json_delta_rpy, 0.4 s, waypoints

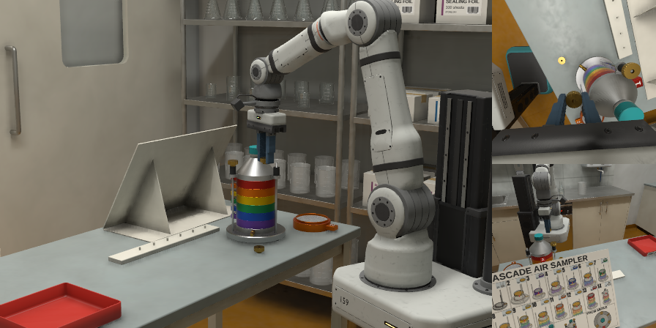R 124 -445 237, 1 -1 -100, 6 -100 1, 26. Base. Camera 1144 1181 621, -50 -84 -20, -86 51 0

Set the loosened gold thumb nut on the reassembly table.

{"arm": {"position": {"x": 50.2, "y": 47.7, "z": -93.6}, "rotation": {"roll": 0.7, "pitch": 0.0, "yaw": -35.1}, "grip": 0.15}, "base": {"forward": -0.1, "left": 0.0, "turn_left": 0.0}}
